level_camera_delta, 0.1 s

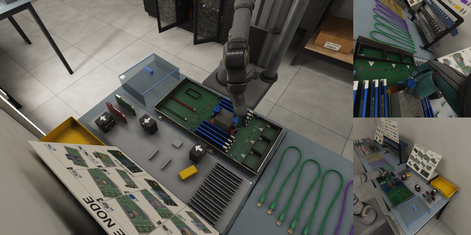R 188 611 412, 0 100 0, 7 0 -100, 16, tips 8 25 104, 19 52 105, 3 55 105. Base. Camera 684, -4 81 58, 100 5 0

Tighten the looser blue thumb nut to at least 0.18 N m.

R498500499500501500485t515525489i497487494m500493497 B500500500
